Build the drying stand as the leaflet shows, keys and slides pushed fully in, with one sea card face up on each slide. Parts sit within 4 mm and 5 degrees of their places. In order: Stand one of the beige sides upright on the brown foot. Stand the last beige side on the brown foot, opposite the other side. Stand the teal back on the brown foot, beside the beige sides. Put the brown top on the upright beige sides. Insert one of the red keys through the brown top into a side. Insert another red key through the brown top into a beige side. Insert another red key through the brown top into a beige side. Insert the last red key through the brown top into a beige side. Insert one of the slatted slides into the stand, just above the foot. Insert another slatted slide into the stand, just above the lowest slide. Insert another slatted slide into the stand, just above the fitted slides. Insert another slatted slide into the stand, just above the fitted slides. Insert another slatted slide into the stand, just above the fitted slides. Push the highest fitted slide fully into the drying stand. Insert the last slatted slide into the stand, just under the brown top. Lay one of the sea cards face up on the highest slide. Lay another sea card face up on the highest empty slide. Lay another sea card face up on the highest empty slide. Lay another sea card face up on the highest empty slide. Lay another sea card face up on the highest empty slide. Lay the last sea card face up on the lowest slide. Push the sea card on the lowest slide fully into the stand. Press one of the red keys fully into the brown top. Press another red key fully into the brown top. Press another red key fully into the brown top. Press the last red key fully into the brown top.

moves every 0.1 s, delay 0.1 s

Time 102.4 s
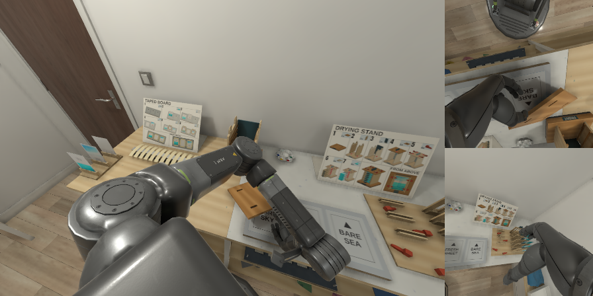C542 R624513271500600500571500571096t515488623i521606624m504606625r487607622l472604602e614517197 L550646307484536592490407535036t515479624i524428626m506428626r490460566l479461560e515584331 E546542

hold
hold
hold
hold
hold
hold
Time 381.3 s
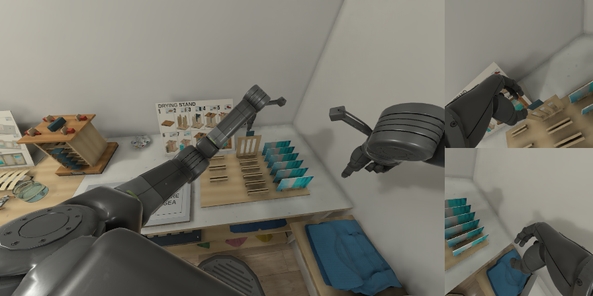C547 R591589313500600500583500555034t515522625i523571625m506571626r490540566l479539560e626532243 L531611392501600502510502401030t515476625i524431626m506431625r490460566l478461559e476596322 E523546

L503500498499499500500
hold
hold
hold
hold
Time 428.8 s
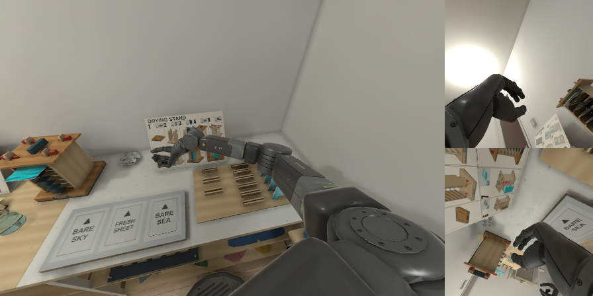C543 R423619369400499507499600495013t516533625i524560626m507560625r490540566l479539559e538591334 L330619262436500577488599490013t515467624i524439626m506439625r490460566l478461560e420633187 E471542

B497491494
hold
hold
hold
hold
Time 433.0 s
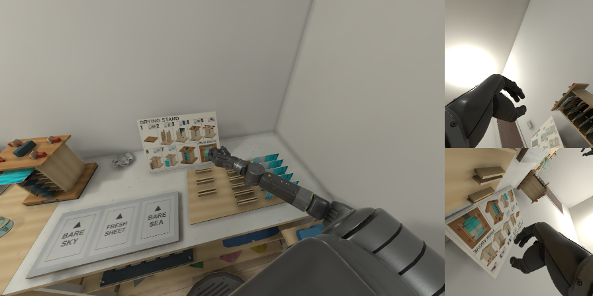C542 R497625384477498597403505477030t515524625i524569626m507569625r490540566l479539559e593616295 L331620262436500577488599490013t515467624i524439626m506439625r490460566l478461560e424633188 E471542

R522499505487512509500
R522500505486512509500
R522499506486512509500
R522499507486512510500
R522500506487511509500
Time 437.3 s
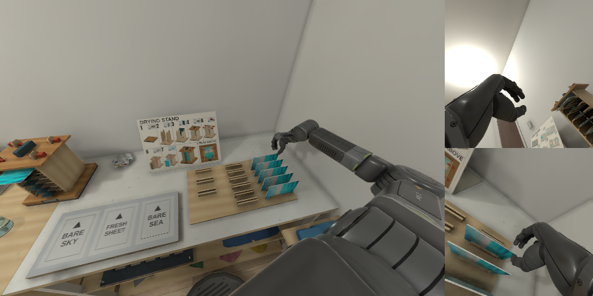C542 R572636395500600500477500597021t515529625i524564626m507565625r490540566l479539559e613583302 L330619262436500577488599490013t515467624i524439626m506439625r490460566l478461560e423633188 E471542

R499519500t500504500i500494500m500495500
R499513500t500505500i500494500m500495500
R499506500t500505500i500494500m500494500
Rt500505500i500494500m500494500
Rt500505500i500494500m500494500
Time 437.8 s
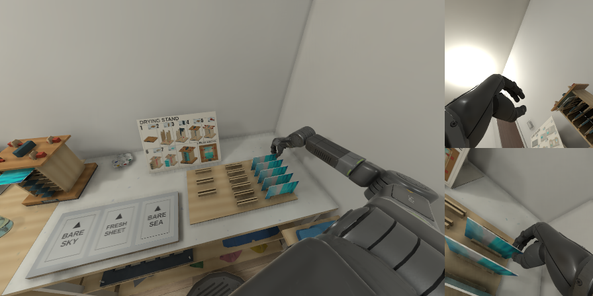C543 R572644395500600500477500597006t515536625i524556626m507558626r490540566l479539559e611588301 L330619262436500577488599490013t515467624i524439626m506439625r490460566l478461560e423633188 E471542

Rt500505500m500494500
Rt500505500
Rt500505498i499496498m499498498
Rt501511495i498494497m499496497r500500497l500500498
Rt502515494i498492497m499494496
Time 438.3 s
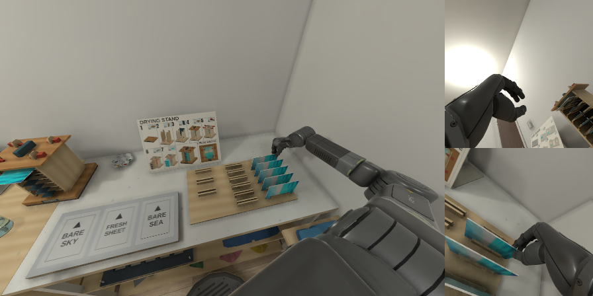C542 R572644395500600500477500597000t515539625i524552626m506553626r490540566l479539559e611588301 L330619262436500577488599490013t515467624i524439626m506439625r490460566l478461560e423633188 E471542

Rt502515494r500500497l501500497
Ri498492497r500500497
Rr500500497l501501498
Rl500500498
R499498500r500500497l500500498
R499490500
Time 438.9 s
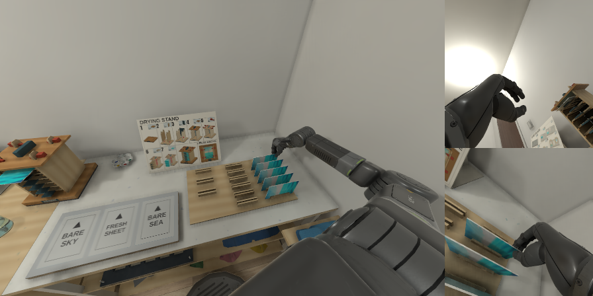C543 R572644395500600500477500597000t515540624i524552626m506552625r490540561l479540555e611588301 L330619262436500577488599490013t515467624i524439626m506439625r490460566l478461560e423633188 E471542

R499480500r500501497l500501498
R499471500
R498469500
R495477499499501501500r500501499l500501498
R491487499497502502500
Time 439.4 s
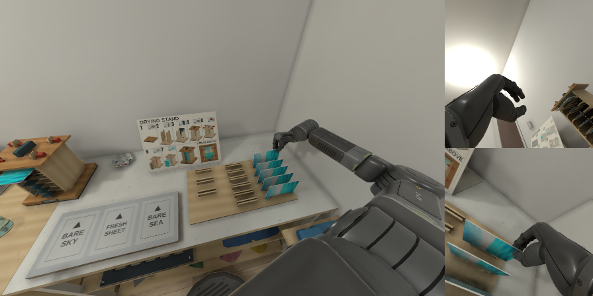C542 R572634395500600500477500597000t515540624i524552626m506552625r490541558l479541553e613582302 L330619262436500577488599490013t515467624i524439626m506439625r490460566l478461560e423633188 E471542

R483498498495504504500
R475504497492506505500r499501499
R467506495490509507500
R461502495489510509500
R459497493489511511500
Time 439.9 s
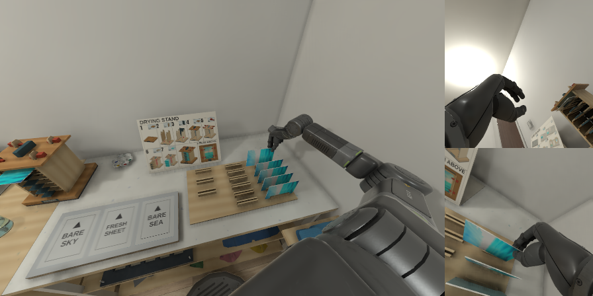C543 R562633393492599490485509598000t515540624i524552626m506552625r490542556l478541551e609586306 L330619262436500577488599490013t515467624i524439626m506439625r490460566l478461560e423633188 E471542

R460492492489512511500
R460490488488512511500
R459491484488512511500
R458495478488512510500
R457501475487511509500
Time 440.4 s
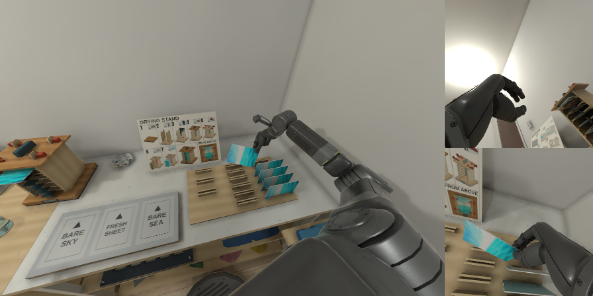C543 R538629386467591473504530595000t515540624i524552626m506552625r490542556l478541551e597596313 L331620262436500577488599490013t515467624i524439626m506439625r490460566l478461560e423633188 E471542

R459506477488511509500
R463508482489511508500
R471506488491509506500
R481503494494506504500
R490501498497503503500
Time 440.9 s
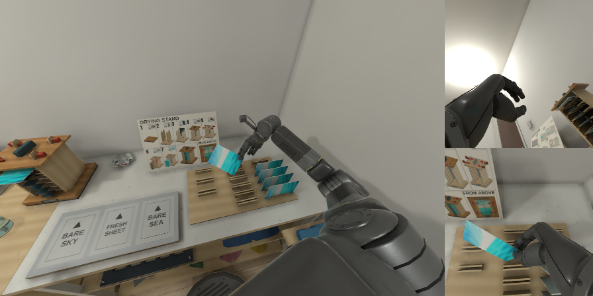C543 R521631376451580465515547587000t515540624i524552626m506552625r490542556l478541551e591602314 L331620262436500577488599490013t515467624i524439626m506439625r490460566l478461560e424633188 E471542

hold
hold
hold
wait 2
R501500500
hold
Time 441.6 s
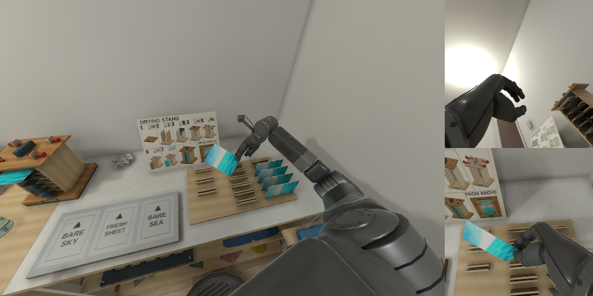C543 R518632376448578464516550585000t515540624i524552626m506552625r490542556l478541551e589603314 L331620262436500577488599490013t515467624i524439626m506439625r490460566l478461560e424633188 E471542

hold
hold
B501502501
B504510505
B508521511
Rt501514495i497491496r500501499 B513533518
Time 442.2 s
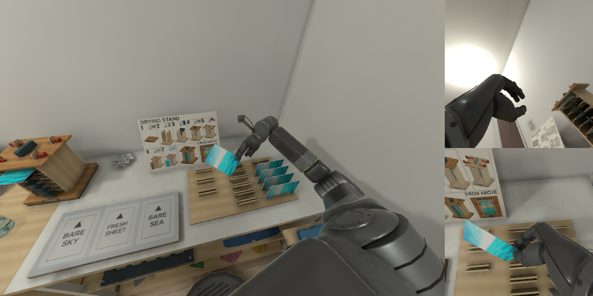C543 R518632376448577464516550585000t515540624i524552626m506552625r490542556l478541551e588603314 L330619262436500577488599490013t515467624i524439626m506439625r490460566l478461560e422633188 E471542

B517543523
B520552527
B521558530
B523562533
B523564534
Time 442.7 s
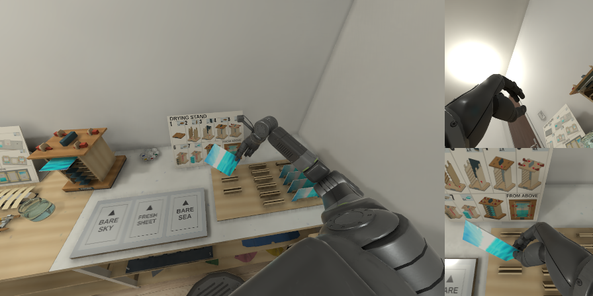C543 R518632375448578464516550585000t514540624i523551625m506552625r490543556l478542551e589603314 L330620262436500577488599490013t515467624i524439626m506439625r490460566l478461560e423633188 E471542

B523564533
B523562532
B521556530
B518549527
B515541522
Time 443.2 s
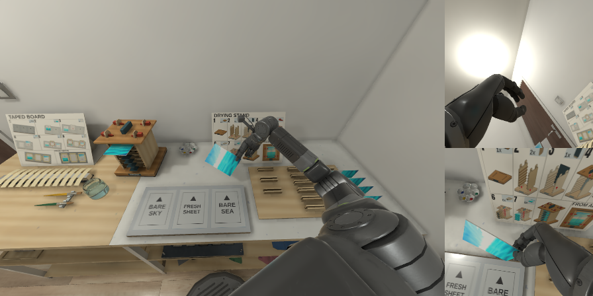C543 R519632376449578464516550585000t514540624i523551625m506552625r490543556l478542551e590603314 L331620262436500577488599490013t515467624i524439626m506439625r490460566l478461560e425633188 E471542

B512531516
B508519510
B504508504
hold
hold
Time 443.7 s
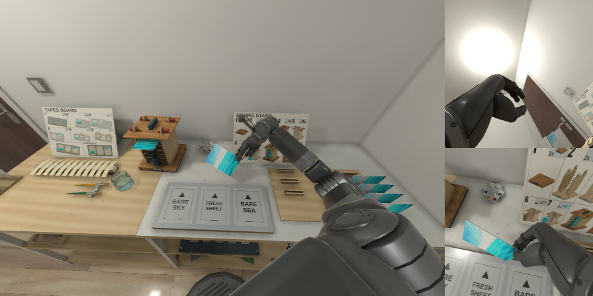C542 R519632376449578464516550585000t514540624i523551625m506552625r490543556l478542551e591603314 L332620262436500577488599490013t515467624i524439626m506439625r490460566l478461560e425633188 E471542

hold
hold
hold
hold
hold
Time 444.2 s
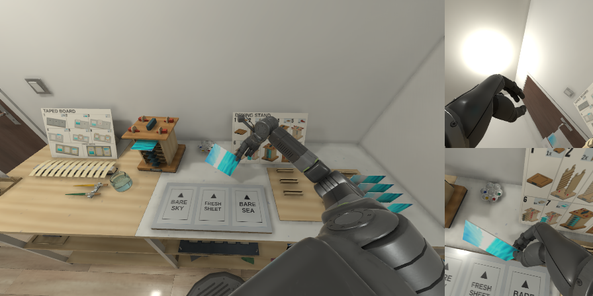C543 R518632376448578464516550585000t514540624i523551625m506552625r490543556l478542551e589603314 L331620262436500577488599490013t515467624i524439626m506439625r490460566l478461560e424633188 E471542

hold
hold
hold
hold
R492498496498502501500
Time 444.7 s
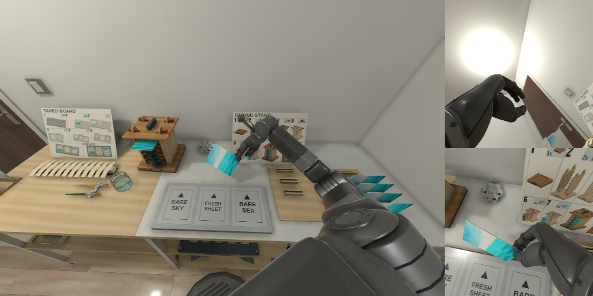C543 R518632376448578464516550585000t514540624i523551625m506552625r490543556l478542551e589603314 L331620262436500577488599490013t515467624i524439626m506439625r490460566l478461560e423633188 E471542

R484498491496505503500
R473496486493508505500
R465495481490510507500i498492497m500495498
R458494477489512508500
R456493475488513509500
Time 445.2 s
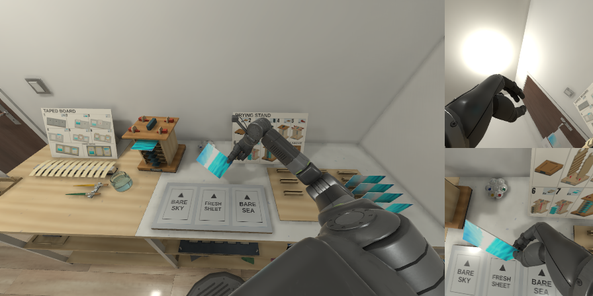C543 R504630368436567463522563575000t514540624i523552626m507552625r490543556l478542551e582609314 L331620262436500577488599490013t515467624i524439626m506439625r490460566l478461560e424633188 E471542

R455493475488514509500
R455493475488513509500
R453494475488513509500
R453495475488514509500
R452496476488514509500
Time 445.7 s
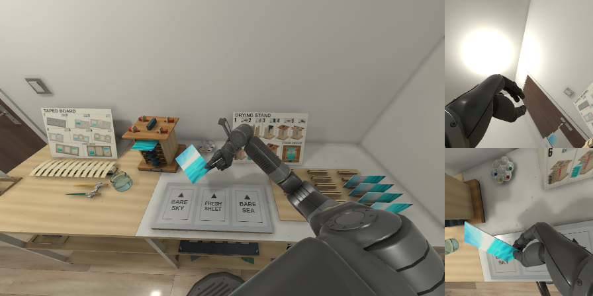C542 R482626356420550467527579556000t514540624i523552626m507553625r490543556l478542551e570616313 L331620262436500577488599490013t515467624i524439626m506439625r490460566l478461560e424633188 E471542

R451497477489514510500
R449498477489514510500
R449499478488514509500
R448500479488514509500
R447501480489514509500e462511483
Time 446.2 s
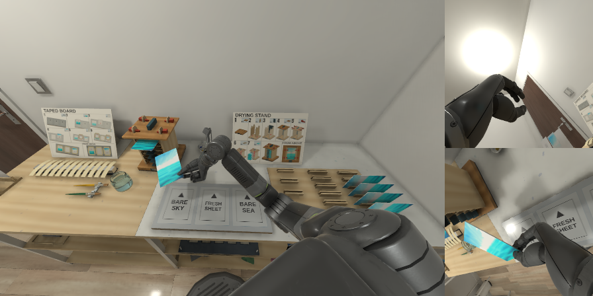C542 R453625344406529482523593528000t514540624i523552626m507553625r490543556l478542551e547626305 L331620262436500577488599490013t515467624i524439626m506439625r490460566l478461560e424633188 E471542

R447502481489514509500e470505488
R448502483489514510500e469504488
R449501483490514510500e465505481
R452501483490513509500e463505476
R459499486492511507500e468501479
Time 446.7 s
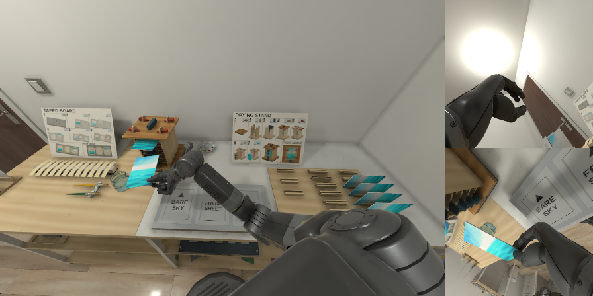C542 R425625335401511502512599506000t514540624i523552626m507553625r490543556l478542551e529629296 L331620262436500577488599490013t515467624i524439626m506439625r490460566l478461560e424633188 E471542

R469500490493509506500e478499488
R482500499496506504500e491497500
R492499508498504502500t502513495i499492497m499494496e497495509
R499499517499502501500e499494512
R502500519
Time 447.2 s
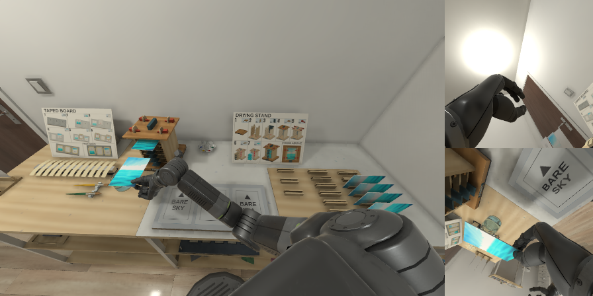C542 R416625336401506512506600498000t514540624i524551626m507553625r490543556l478542551e524627296 L331620262436500577488599490013t515467624i524439626m506439625r490460566l478461560e424633189 E471542

R502499513
hold
R501499501
hold
Rt503514495m499494497l501499502
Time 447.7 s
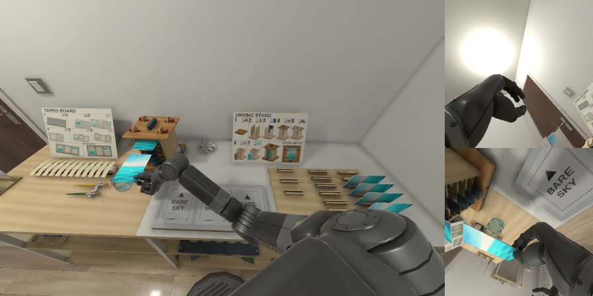C542 R416625340401506512506600497000t515540624i524551626m506553625r490543556l478542551e524626298 L331620262436500577488599490013t515467624i524439626m506439625r490460566l478461560e424633189 E471542

hold
hold
Rt502514495l501499501
hold
Rl501499501
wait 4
R501499502499501501500
R501499505497503502500
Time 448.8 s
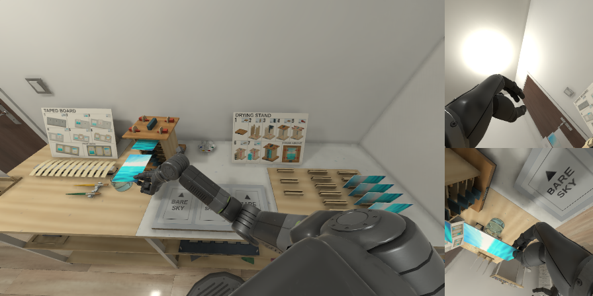C542 R416625340401506512506600497000t515540624i524551626m506553625r490543556l479539553e524626298 L331620262436500577488599490013t515467624i524439626m506439625r490460566l478461560e424633188 E471542

R501499509497503503500
R502500513498502502500
R503499520
R503499526
R503499529
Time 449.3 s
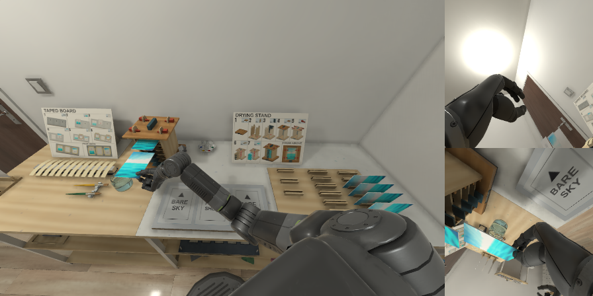C542 R416625345401504515503600494000t515540624i524551626m506553625r490543556l479539553e523625299 L331620262436500577488599490013t515467624i524439626m506439625r490460566l478461560e424633189 E471542

R504500531
R504500531
R504499531
R504499534
R504500539
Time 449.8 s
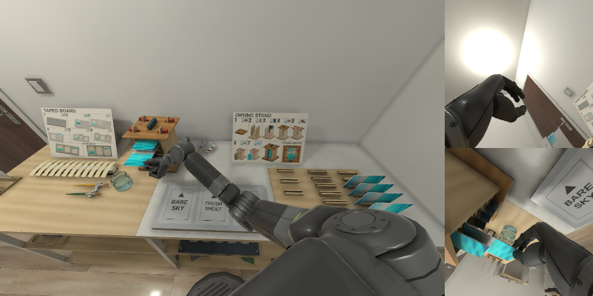C542 R417625361401503515503600494000t515540624i524551626m506553625r490543556l479539553e521619307 L331620262436500577488599490013t515467624i524439626m506439625r490460566l478461560e424633188 E471542

R505502541
R505502539
R505503532500500502500
R503503523501500503500
R502503511
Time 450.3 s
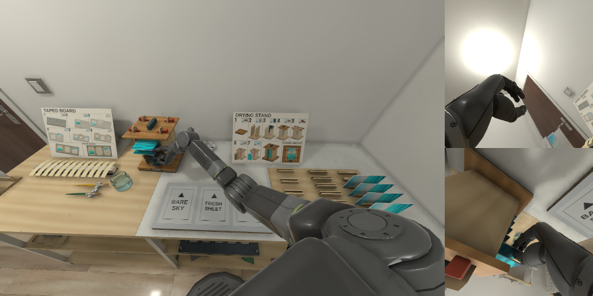C543 R419626380401502515501600494000t515540624i524551626m506553625r490543556l479539553e517609316 L331620262436500577488599490013t515467624i524439626m506439625r490460566l478461560e424633188 E471542

R502499504500501501500
hold
hold
hold
hold
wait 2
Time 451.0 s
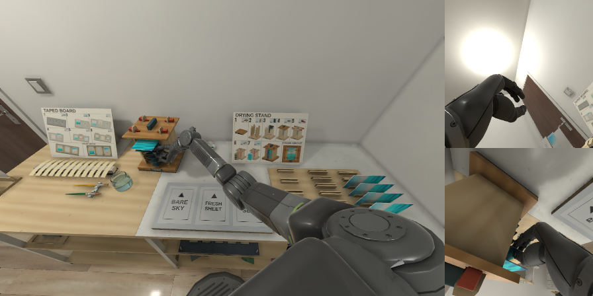C543 R419627383401501515500600494000t515540624i524551626m506553625r490543556l479539553e517608317 L331620262436500577488599490013t515467624i524439626m506439625r490460566l478461560e424633188 E471542

hold
R502498499
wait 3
R501500500t501507498i499496499m500497499l500499501
R501501500t499500500i500499500m500499500l500500501
Rt500499500i500501500m500501500l500501500
Rt500499500i500503500m500502500l500501500
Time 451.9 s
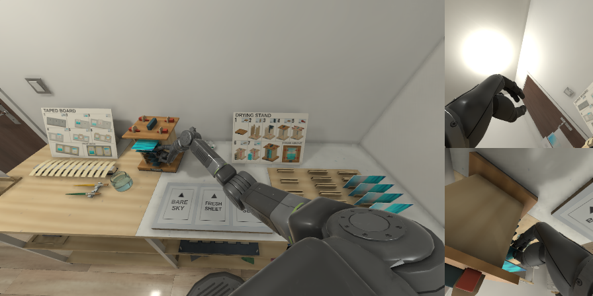C543 R419628383401501515500600494000t515538624i525552626m506553625r490543556l478539553e517608317 L331620262436500577488599490013t515467624i524439626m506439625r490460566l478461560e424633188 E471542

Rt500499499i500505500m500503499
Rt500498500i500503500m500503500
Rt500494500i500507500m500505500r500498504l501500502
Rt501495500r500499504
Rt501498500i499504499m500503500r500498507
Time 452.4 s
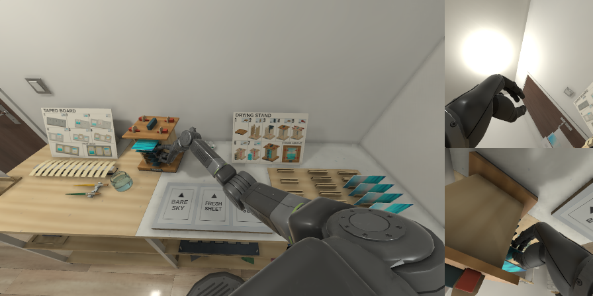C543 R419628383401501515500600494006t514536624i525556626m506557625r490543556l478540553e517608317 L331620262436500577488599490013t515467624i524439626m506439625r490460566l478461560e424633188 E471542

Rl500500502
R502499499i499500500m500501500r500500504
R505499495r500500502l500500502e507505500
R509499491r500500502
R514499485r500500502l501500502
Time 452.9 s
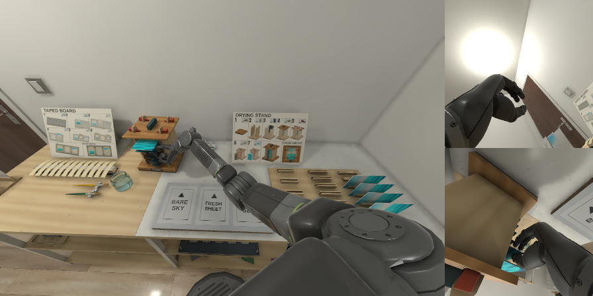C543 R420628382401501515500600494012t515533624i524560625m506560625r490541564l478540557e518609317 L331620262436500577488599490013t515467624i524439626m506439625r490460566l478461560e424633188 E471542

R516499482r500500502
R515499484
R511498487r500499501l500500501
R507499493
hold
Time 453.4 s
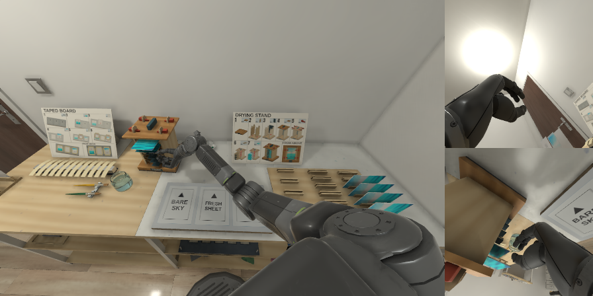C542 R426627375401501515500600494012t515533624i523560626m506560625r490540566l478540559e526617312 L331620262436500577488599490013t515467624i524439626m506439625r490460566l478461560e424633188 E471542

hold
hold
hold
hold
B499497498
B495488490
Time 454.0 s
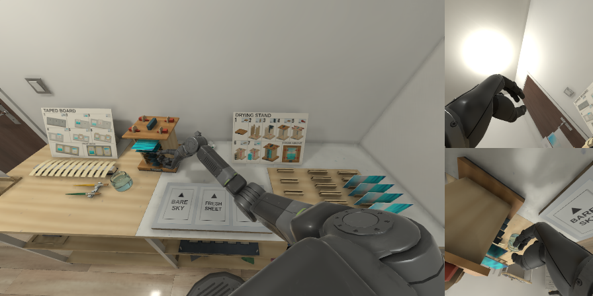C542 R426628375401501515500600494012t515533624i523560626m506560625r490540566l478540559e526617312 L331620262436500577488599490013t515467624i524439626m506439625r490460566l478461560e424633188 E471542

B489475480
B484461469
B479451462
B476445456
B474442454
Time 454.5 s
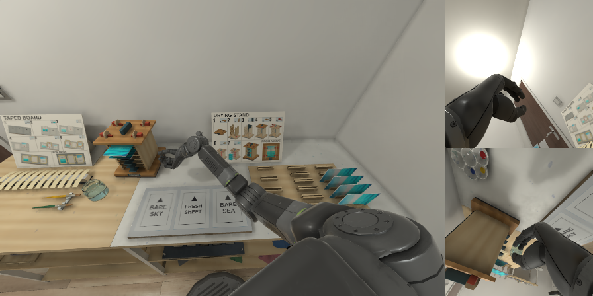C543 R428628375401500515499600494012t515533624i523560626m506560625r490540566l478540559e527617311 L332619262436500577488599490013t515467624i524439626m506439625r490460566l478461560e425633187 E471542

B475443454
B477448458
B480455463
R499499499 B486466473
B491478483
